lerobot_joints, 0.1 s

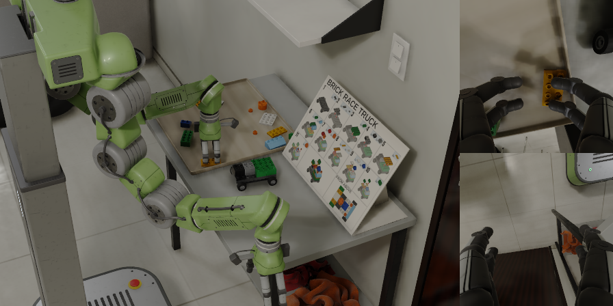R joints 55 -6 44 79 108 162 -29, 311 -529 101, 0 0 -100, 14 99 0, 126, tips 18 -74 147, 18 74 147, -18 74 147, -18 -74 147. L joints -13 -20 50 73 134 128 -142, 434 117 14, 0 0 -100, -32 -95 0, 37, tips 19 27 130, 18 -27 130, -18 -27 131, -18 26 130. Torso joints 655. Base. Camera -258 -1593 1439, 32 73 -61, 91 -41 0
{"right_j1.pos": 55.2, "right_j2.pos": -5.7, "right_j3.pos": 44.1, "right_j4.pos": 79.0, "right_j5.pos": 108.0, "right_j6.pos": 161.6, "right_j7.pos": -29.4, "right_grip.pos": 100, "right_thumb_x.pos": 18.4, "right_thumb_y.pos": -73.8, "right_thumb_z.pos": 146.7, "right_index_x.pos": 18.4, "right_index_y.pos": 73.6, "right_index_z.pos": 146.7, "right_middle_x.pos": -18.4, "right_middle_y.pos": 73.7, "right_middle_z.pos": 146.7, "right_ring_x.pos": -18.4, "right_ring_y.pos": -73.6, "right_ring_z.pos": 146.7, "left_j1.pos": -12.9, "left_j2.pos": -20.3, "left_j3.pos": 50.0, "left_j4.pos": 72.6, "left_j5.pos": 133.9, "left_j6.pos": 128.4, "left_j7.pos": -141.6, "left_grip.pos": 30, "left_thumb_x.pos": 18.5, "left_thumb_y.pos": 26.6, "left_thumb_z.pos": 130.2, "left_index_x.pos": 18.4, "left_index_y.pos": -26.6, "left_index_z.pos": 130.4, "left_middle_x.pos": -18.4, "left_middle_y.pos": -26.7, "left_middle_z.pos": 130.7, "left_ring_x.pos": -18.4, "left_ring_y.pos": 26.4, "left_ring_z.pos": 129.9, "t1.pos": 655.1, "forward.pos": 0.0, "left.pos": 0.0, "turn_left.pos": 0.0}

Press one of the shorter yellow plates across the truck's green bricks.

{"right_j1.pos": 55.1, "right_j2.pos": -5.6, "right_j3.pos": 44.1, "right_j4.pos": 78.9, "right_j5.pos": 108.0, "right_j6.pos": 161.6, "right_j7.pos": -29.3, "right_grip.pos": 100, "right_thumb_x.pos": 18.4, "right_thumb_y.pos": -73.8, "right_thumb_z.pos": 146.7, "right_index_x.pos": 18.4, "right_index_y.pos": 73.6, "right_index_z.pos": 146.7, "right_middle_x.pos": -18.4, "right_middle_y.pos": 73.6, "right_middle_z.pos": 146.7, "right_ring_x.pos": -18.4, "right_ring_y.pos": -73.6, "right_ring_z.pos": 146.7, "left_j1.pos": -12.3, "left_j2.pos": -20.0, "left_j3.pos": 49.5, "left_j4.pos": 72.4, "left_j5.pos": 134.4, "left_j6.pos": 127.6, "left_j7.pos": -141.7, "left_grip.pos": 30, "left_thumb_x.pos": 18.5, "left_thumb_y.pos": 26.9, "left_thumb_z.pos": 130.3, "left_index_x.pos": 18.4, "left_index_y.pos": -26.4, "left_index_z.pos": 130.5, "left_middle_x.pos": -18.4, "left_middle_y.pos": -26.1, "left_middle_z.pos": 130.8, "left_ring_x.pos": -18.4, "left_ring_y.pos": 25.8, "left_ring_z.pos": 130.2, "t1.pos": 655.1, "forward.pos": 0.0, "left.pos": 0.0, "turn_left.pos": 0.0}
